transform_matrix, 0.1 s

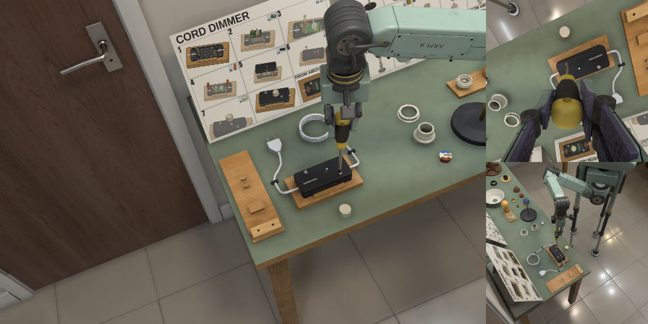R 593 -222 240, 2 -6 -100, 94 35 0, 31. Base. Camera 437 365 966, 35 -48 -80, -91 -40 -15
matrix: -0.350 0.936 0.023 0.593 0.935 0.351 -0.058 -0.222 -0.063 0.001 -0.998 0.240; gripper: 0.031
base: 0.000 0.000 0.000

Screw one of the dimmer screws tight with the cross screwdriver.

matrix: 0.146 0.989 -0.020 0.596 0.987 -0.147 -0.066 -0.223 -0.068 -0.010 -0.998 0.234; gripper: 0.000
